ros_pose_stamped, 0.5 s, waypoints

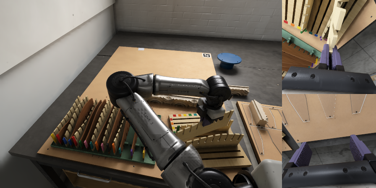R 379 -360 220, 0 0 -100, 0 -100 0, 94. L 359 184 235, 2 -2 -100, -86 -52 -1, 6. Camera -130 357 756, 75 16 -64, 20 -98 -1
right_pose: {position: {x: 0.3788, y: -0.3598, z: 0.2199}, orientation: {x: 1.000, y: 0.000, z: 0.000, w: 0.000}}
right_gripper: {position: 0.0940}
left_pose: {position: {x: 0.3590, y: 0.1841, z: 0.2345}, orientation: {x: 0.870, y: -0.492, z: 0.015, w: 0.006}}
left_gripper: {position: 0.0058}

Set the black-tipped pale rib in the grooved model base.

right_pose: {position: {x: 0.3788, y: -0.3598, z: 0.2201}, orientation: {x: 1.000, y: 0.000, z: 0.000, w: 0.000}}
left_pose: {position: {x: 0.3288, y: 0.0937, z: 0.2344}, orientation: {x: 0.792, y: -0.610, z: 0.020, w: 0.014}}
left_gripper: {position: 0.0000}
